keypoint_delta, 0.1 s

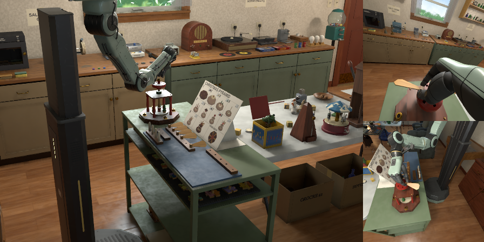R -163 721 2418, -38 93 5, 6 -3 100, 3, tips 20 41 149, 21 73 150, 8 54 76, -13 52 67. Base. Camera 1772, 0 38 92, 100 -1 0

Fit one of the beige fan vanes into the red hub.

R500500500500500496501499505t500497500i499503500m500499502r500499503 B500500500
